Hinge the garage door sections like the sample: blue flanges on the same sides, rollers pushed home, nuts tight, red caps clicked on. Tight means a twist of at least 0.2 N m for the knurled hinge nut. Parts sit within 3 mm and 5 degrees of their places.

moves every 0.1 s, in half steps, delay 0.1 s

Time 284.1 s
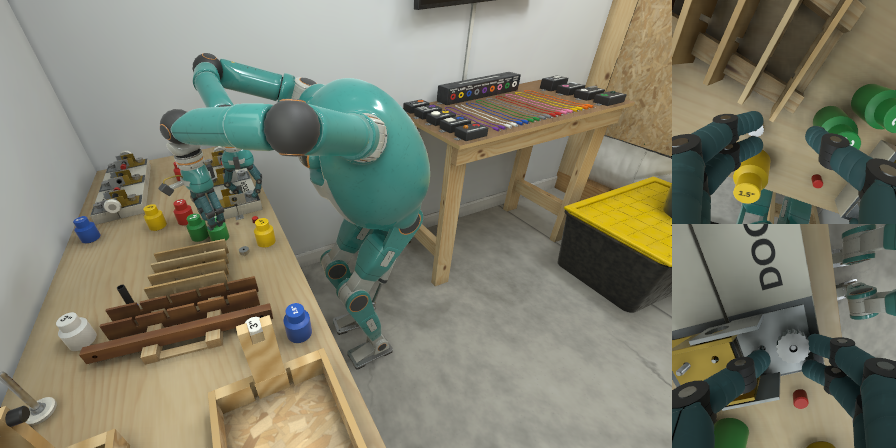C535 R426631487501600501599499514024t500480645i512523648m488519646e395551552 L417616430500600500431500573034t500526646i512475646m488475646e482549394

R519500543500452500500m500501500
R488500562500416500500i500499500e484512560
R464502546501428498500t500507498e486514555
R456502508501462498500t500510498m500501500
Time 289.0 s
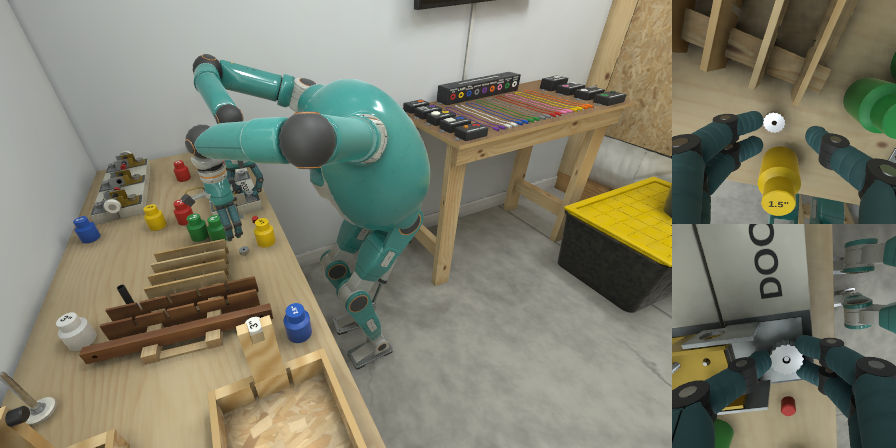C535 R425627490501600500595499530019t500482644i512518646m488518646e394552556 L430628432500600500451500587034t500526646i512475646m488475646e490554389

R483428510487498495500t500499500i500502500m500503500 L516526502500510500500
R468434519474496489500t500497501i500503500m500503500
R459450526459496483500t500497501
R451466530449494481500t500497501m500502500
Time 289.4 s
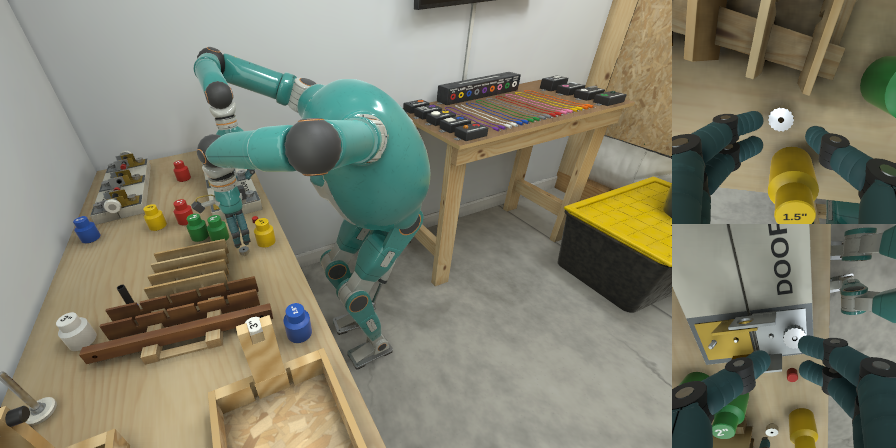C535 R419615493508598483595498532024t500479645i512520646m488521646e394551575 L432630432500600500453500588034t500526646i512475646m488475646e490555388

R447478530446494480500e513552652
R448486531446494480500i500501501e527552639
R448490531445494482500e537552621
R447490530446496484500
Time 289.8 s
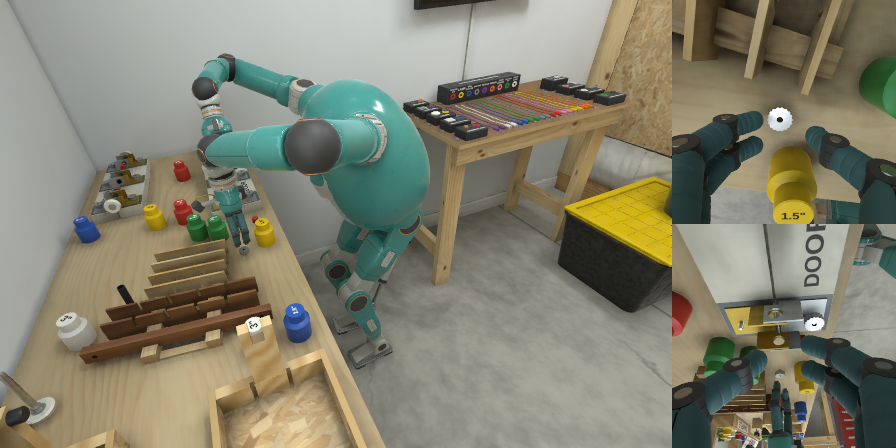C535 R407611500525578442593499537027t500478645i512522647m488522646e399562605 L432630432500600500453500588034t500526646i512475646m488475646e490555388

R465494518467498491500
R487496505488498497500
hold
hold
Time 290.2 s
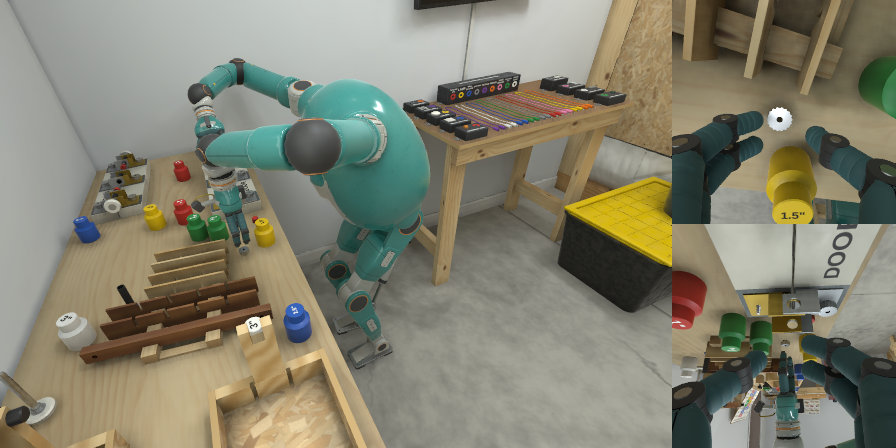C535 R404610501527571435592500538027t500478645i512522647m488522646e402566613 L432630432500600500453500588034t500526646i512475646m488475646e490555388

L502516501
L504530500e496504500
L504534500500498500500
L503532499
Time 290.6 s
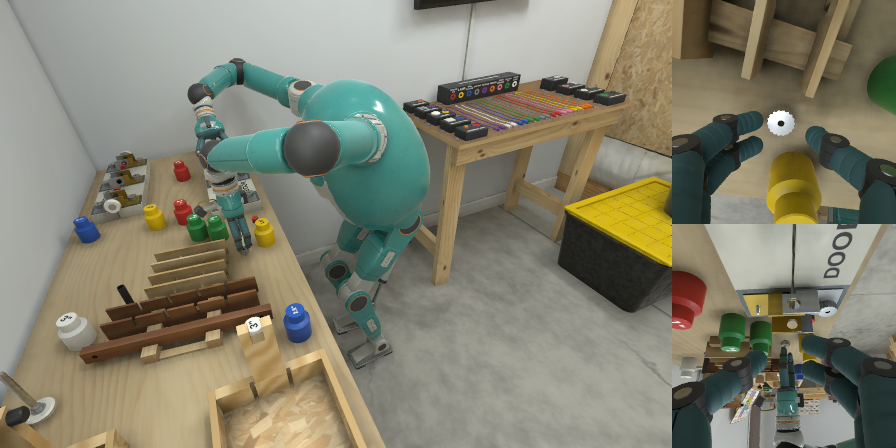C535 R404610501527571435592500538027t500478645i512522647m488522646e402566613 L432635432500600500453500588034t500526646i512475646m488475646e490556388

L500530500
L500524500
L500514500
hold
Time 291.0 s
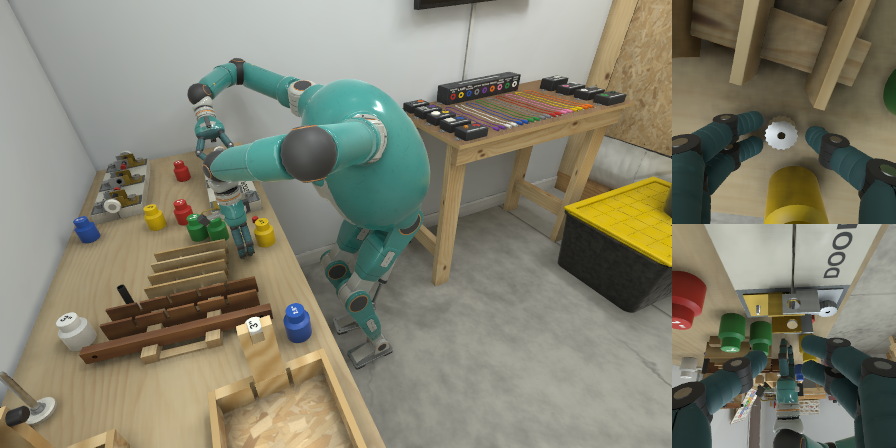C535 R404610501527571435592500538027t500478645i512522647m488522646e402566613 L432640432500600500452500588034t500526646i512475646m488475646e488558388

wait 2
Lt500491500i500507500m500508500
Lt500498499i500501500m500501500
Lt500494498i500503499m500504499
Lt500495500i500504500m500505500
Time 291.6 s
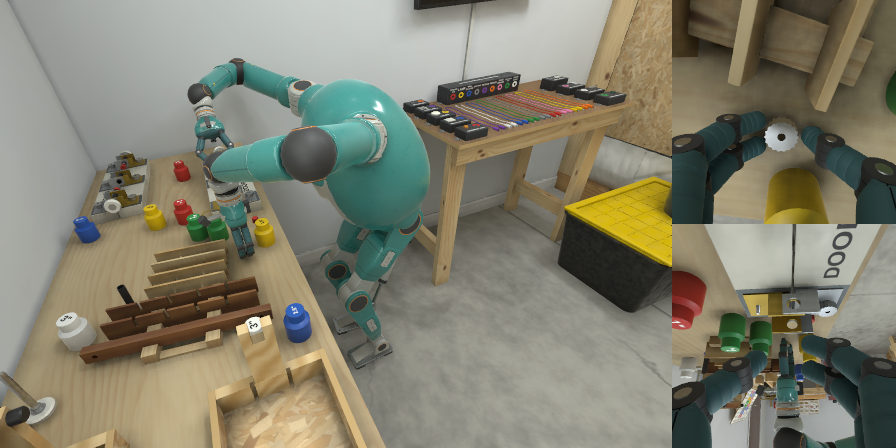C535 R404610501527571435592500538027t500478645i512522647m488522646e402566613 L432640432500600500452500588026t500522645i512478646m488479647e488558388

Lt500496500i500504500m500504500
Lt500497501i500503501m500504501
Lt500501500i500504500m500499500
Li500504500
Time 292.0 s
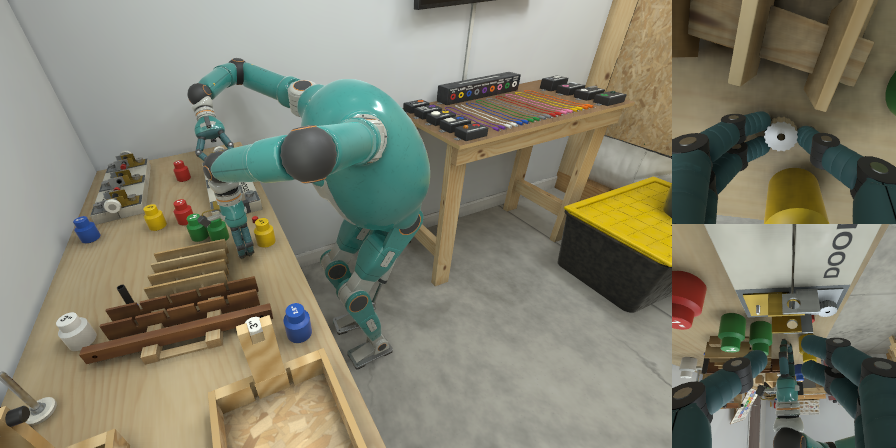C535 R404610501527571435592500538027t500478645i512522647m488522646e402566613 L432640432500600500452500588020t500519645i512482646m488482647e488558388

Lt500498499i500501499m500503499
Lt500493498i500502499m500506499
Lt500492498
Lt500494498m500504499
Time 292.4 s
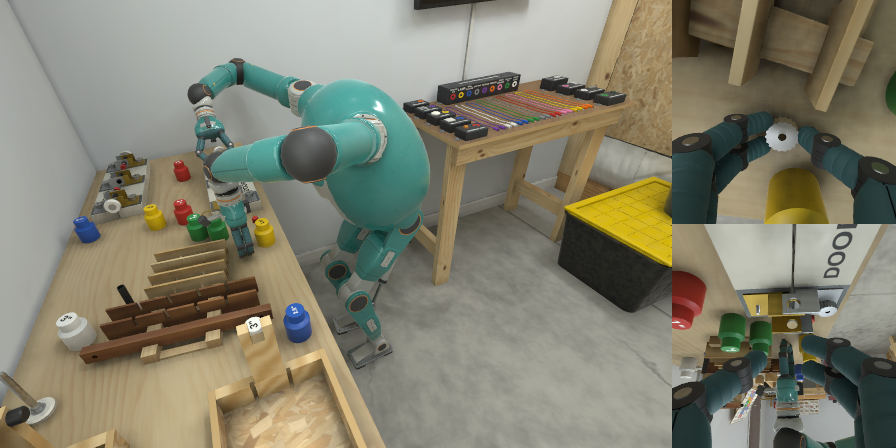C535 R404610501527571435592500538027t500478645i512522647m488522646e402566613 L432640432500600500452500588018t500518645i512483646m488483647e488558388

L500484500t500494498i500504499m500505498
L497452501t500494498i500505499m500506498
L490430509500510500500m500507498
L478424521500530500500t500493498
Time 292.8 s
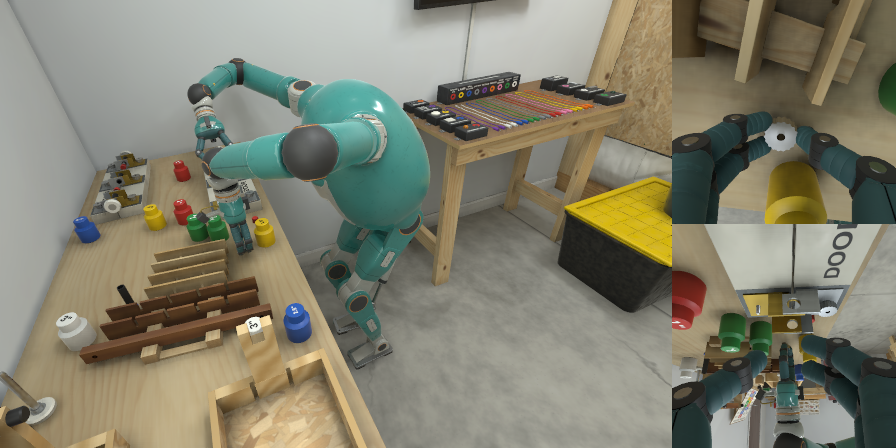C535 R404610501527571435592500538027t500478645i512522647m488522646e402566613 L432634432500600500453500588017t500517645i512483646m488483647e490556388

L467430532498546499500t500492497i500505498e469470524
L458440539498554499500t500491497i500506498m500508497e456474527
L454450544500558500500t500490497i500507498m500509497e451480530
L454456544500560500500e450484531
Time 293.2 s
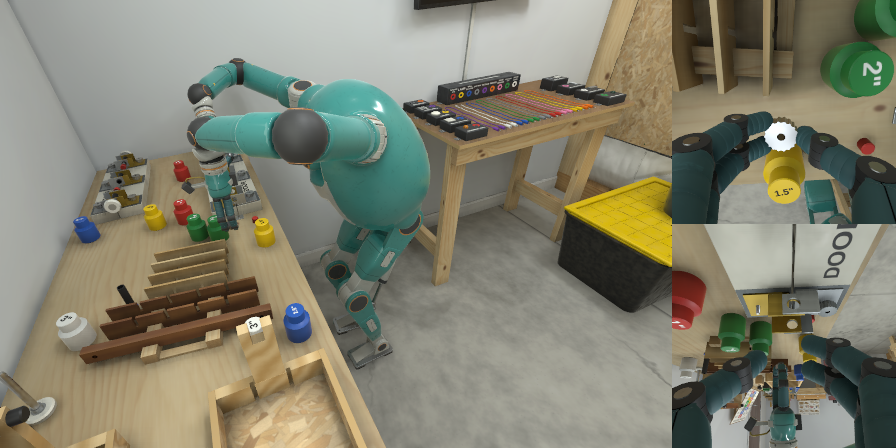C535 R404610501527571435592500538027t500478645i512522647m488522646e402566613 L423618440500600500492500600017t500517645i512483646m488483647e481550394

L454456544500560500500
L453456546500560500500
L463466537500546500500
L482484517500522500500
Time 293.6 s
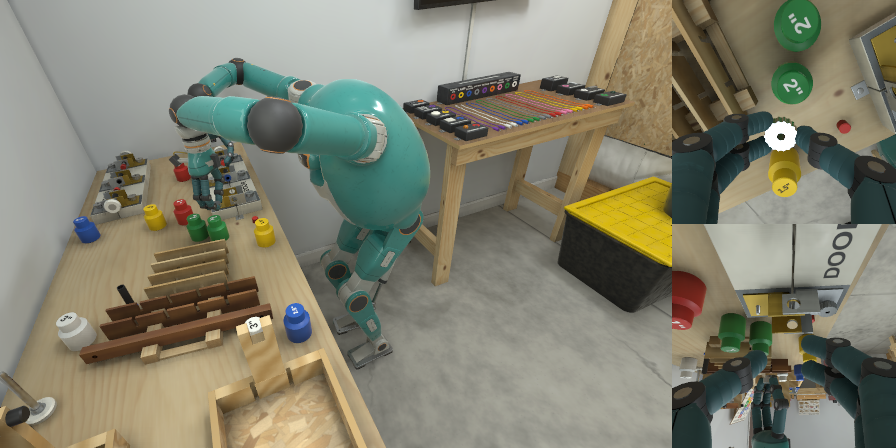C535 R404610501527571435592500538027t500478645i512522647m488522646e402566613 L414610449500600500530500595017t500517645i512483646m488483647e471548401

L497496503
hold
hold
B500502497
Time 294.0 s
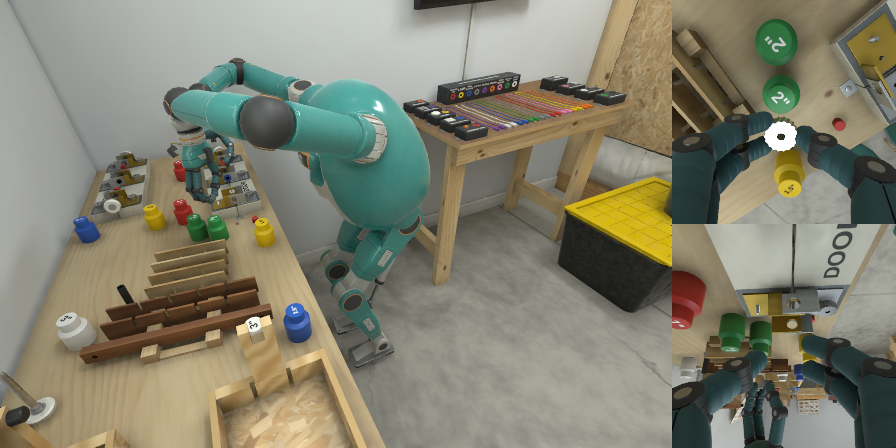C535 R404610501527571435592500538027t500478645i512522647m488522646e402566613 L413609450500600500535500594017t500517645i512483646m488483647e470548401

B498506488
B496512474
B495519460
B494526449
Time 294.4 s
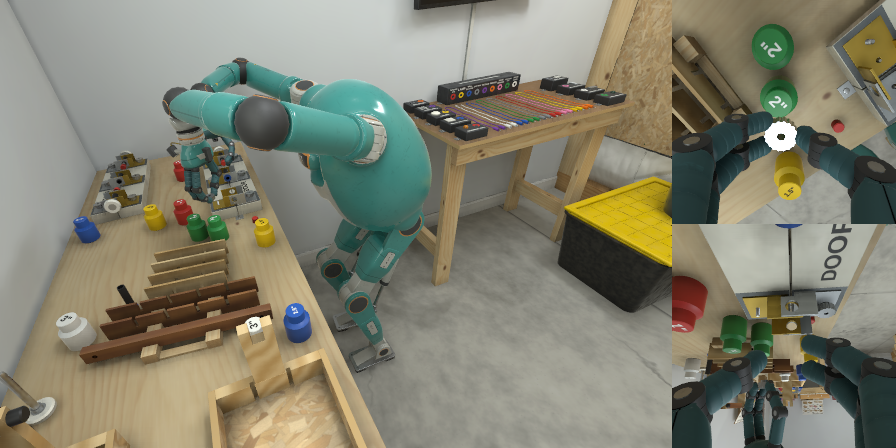C535 R405610504524571433594500533027t500478645i512522647m488522646e412566616 L412609452500600500539500592017t500517645i512483646m488483647e465548400

B493530441
B492533434
B492535430
B492536429
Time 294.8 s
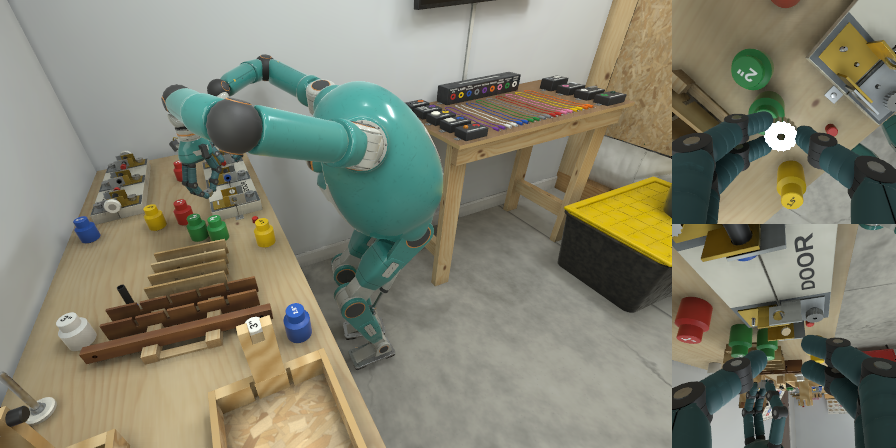C535 R411610512511571430599500516027t500478645i512522647m488522646e440566621 L408609460500600500555500583017t500517645i512483646m488483647e450548399

B492534432
B493531438
B494527445
B495522455
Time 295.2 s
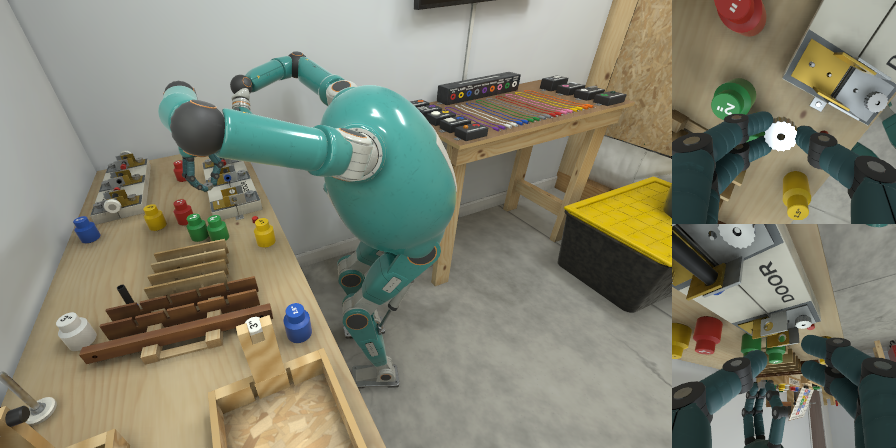C535 R419610519497571429600500496027t500478645i512522647m488522646e467566621 L406609469500600500571500571017t500517645i512483646m488483647e436548401

B496516466
B497510480
hold
hold
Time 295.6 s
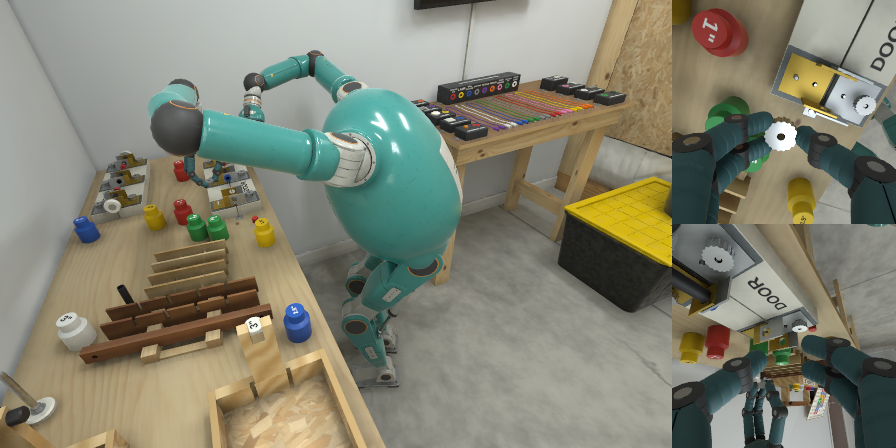C535 R423610522491571430599500487027t500478645i512522647m488522646e477566619 L406609473500600500577500564017t500517645i512483646m488483647e431548402

hold
hold
hold
L495520513500504500500
